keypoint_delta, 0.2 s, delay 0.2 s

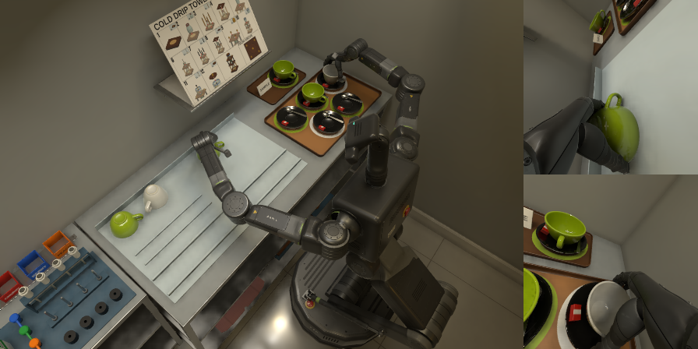R 355 1214 1484, -6 100 -5, -43 2 90, 96, tips 15 -19 119, 21 113 120, 4 113 121, -13 114 118, -28 111 98. L -229 1260 1020, -29 95 9, -29 0 -96, 94, tips 14 5 125, 21 -104 124, 4 -102 126, -12 -100 121, -28 -100 105. Base. Camera 1284, 0 81 58, 100 0 0

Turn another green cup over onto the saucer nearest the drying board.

R503462496497499503501500495t500499499i500501500m500502499r500502499l499502499 L500501500504500514495500486t501476503i500514503m500512500r500500500l500500500
